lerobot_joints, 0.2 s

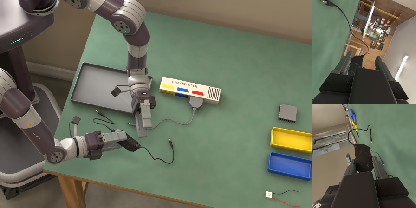R joints -26 93 0 54 -68 -58 125, 539 242 888, 15 95 -27, -10 -26 -96, 49. L joints 39 83 11 86 -60 -85 99, 543 330 895, 93 -36 -8, 13 12 98, 72. Torso joints 786. Camera 1194 -83 2427, -41 28 -87, 48 88 6
{"right_j1.pos": -26.0, "right_j2.pos": 93.1, "right_j3.pos": -0.2, "right_j4.pos": 53.7, "right_j5.pos": -68.3, "right_j6.pos": -58.0, "right_j7.pos": 125.3, "right_grip.pos": 53, "left_j1.pos": 38.7, "left_j2.pos": 82.5, "left_j3.pos": 11.0, "left_j4.pos": 86.1, "left_j5.pos": -59.6, "left_j6.pos": -85.1, "left_j7.pos": 99.2, "left_grip.pos": 76, "t1.pos": 786.0}

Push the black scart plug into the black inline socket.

{"right_j1.pos": -26.2, "right_j2.pos": 90.5, "right_j3.pos": -1.5, "right_j4.pos": 54.9, "right_j5.pos": -77.4, "right_j6.pos": -51.5, "right_j7.pos": 128.2, "right_grip.pos": 42, "left_j1.pos": 39.4, "left_j2.pos": 82.5, "left_j3.pos": 10.7, "left_j4.pos": 85.6, "left_j5.pos": -60.4, "left_j6.pos": -84.8, "left_j7.pos": 99.8, "left_grip.pos": 76, "t1.pos": 786.0}
